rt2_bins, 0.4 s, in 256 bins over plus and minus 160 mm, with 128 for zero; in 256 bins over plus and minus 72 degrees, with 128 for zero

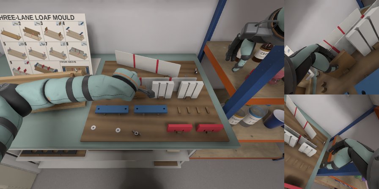R 466 -256 251, 1 0 -100, 98 -18 1, 36, tips 12 15 104, 18 64 105, 3 64 105. L 537 34 75, 23 0 -97, -97 1 -23, 17, tips 13 -25 104, 18 -54 105, 3 -54 105. Base. Head 0 40. Camera 164 -1 467, 65 0 -76, 0 -100 0

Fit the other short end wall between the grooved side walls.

0 128 128 128 128 128 128 140 128 128 128 128 128 128 128 128 128 128 128 128 128 128 128 231 128 124 128 128 132 128 128 132 127 128 128 128 128 128
